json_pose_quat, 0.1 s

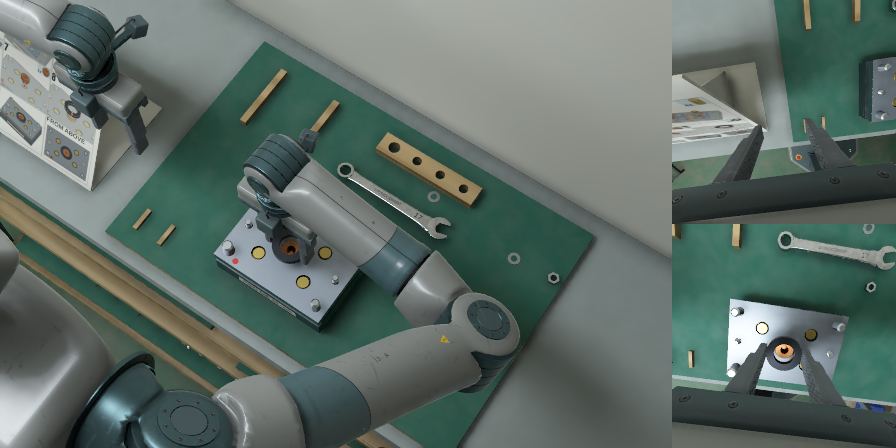R 464 -66 102, 0 0 -100, -1 -100 0, 55. L 448 236 174, 0 1 -100, 0 -100 -1, 68. Base. Camera -10 -527 1658, 32 25 -92, 57 -82 -3
{"right": {"position": [0.464, -0.066, 0.102], "rotation": [0.001, -1.000, 0.003, 0.001], "gripper": 0.055}, "left": {"position": [0.448, 0.236, 0.174], "rotation": [0.003, -1.000, 0.000, 0.002], "gripper": 0.068}, "base": [0.000, 0.000, 0.000]}

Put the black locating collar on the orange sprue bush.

{"right": {"position": [0.464, -0.066, 0.098], "gripper": 0.046}, "left": {"rotation": [0.003, -1.000, 0.000, 0.001]}}
